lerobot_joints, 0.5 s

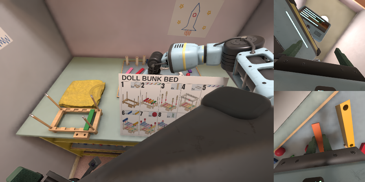R joints 108 53 -109 90 -93 68 -84, 517 -352 21, 0 0 -100, 85 53 0, 21. L joints 1 6 -28 126 164 -71 27, 225 92 306, 0 -20 98, 77 63 13, 110. Torso joints 440. Base. Head -30 50. Camera 162 -39 548, 56 -32 -76, -50 -87 0
{"right_j1.pos": 108.0, "right_j2.pos": 53.2, "right_j3.pos": -108.6, "right_j4.pos": 89.8, "right_j5.pos": -93.0, "right_j6.pos": 67.6, "right_j7.pos": -84.2, "right_grip.pos": 19, "left_j1.pos": 0.8, "left_j2.pos": 5.8, "left_j3.pos": -27.7, "left_j4.pos": 126.1, "left_j5.pos": 163.7, "left_j6.pos": -71.4, "left_j7.pos": 26.5, "left_grip.pos": 100, "t1.pos": 440.0, "forward.pos": 0.0, "left.pos": 0.0, "turn_left.pos": 0.0, "pan.pos": -30.1, "tilt.pos": 49.9}

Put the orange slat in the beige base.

{"right_j1.pos": 111.3, "right_j2.pos": 53.0, "right_j3.pos": -109.0, "right_j4.pos": 90.6, "right_j5.pos": -91.2, "right_j6.pos": 70.0, "right_j7.pos": -83.9, "right_grip.pos": 0, "left_j1.pos": 0.7, "left_j2.pos": 5.9, "left_j3.pos": -27.6, "left_j4.pos": 125.9, "left_j5.pos": 163.8, "left_j6.pos": -71.6, "left_j7.pos": 26.5, "left_grip.pos": 100, "t1.pos": 440.9, "forward.pos": 0.1, "left.pos": 0.1, "turn_left.pos": 0.0, "pan.pos": -30.1, "tilt.pos": 49.9}
